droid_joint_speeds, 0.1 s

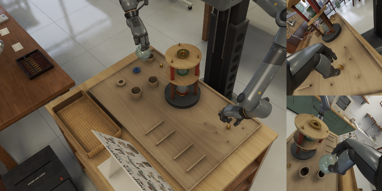R joints 100 54 -96 109 107 -33 -7, 542 41 324, 2 2 -100, 25 97 2, 35, tips 16 19 123, 26 72 125, 6 71 125, -13 42 57. L joints 41 89 -83 78 154 -54 -114, 392 499 68, 0 0 -100, -26 97 0, 33, tips 17 -22 124, 26 -72 125, 6 -71 125, -13 -40 67. Torso joints 773. Base. Camera 1092 943 1173, -33 -57 -75, -81 58 -9

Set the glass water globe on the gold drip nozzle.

[0.45, -0.06, 0.05, 0.23, 0.03, -0.08, 0.52, 0.79, 0.000, 0.000, 0.000, 0.000, 0.000, 0.000, 0.000, 0.000, 0.000, 0.000, 0.000, 0.000, -0.01, -0.01, 0.00, -0.02, 0.01, -0.01, -0.01, 0.65, 0.000, 0.000, 0.000, 0.000, 0.000, 0.000, 0.000, 0.000, 0.000, 0.000, 0.000, 0.000, 0.002, 0.000, 0.000, 0.00]
